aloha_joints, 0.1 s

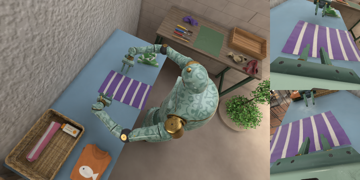R joints 81 37 -89 61 -55 71 -112, 597 -138 92, 0 86 -52, 100 -1 -1, 37. L joints 66 32 -57 60 -87 84 -107, 597 131 92, 0 -86 -51, -100 0 0, 35. Torso joints 275. Base. Camera 328 498 1148, 8 -43 -90, -90 -42 12
[1.146, 0.560, -0.987, 1.050, -1.511, 1.466, -1.859, 0.32, 1.412, 0.645, -1.556, 1.060, -0.952, 1.237, -1.951, 0.33, 0.275, 0.000, 0.000, 0.000]

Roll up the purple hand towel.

[1.148, 0.558, -0.988, 1.046, -1.511, 1.468, -1.860, 0.32, 1.412, 0.644, -1.556, 1.057, -0.952, 1.239, -1.952, 0.33, 0.275, 0.013, -0.007, 0.010]
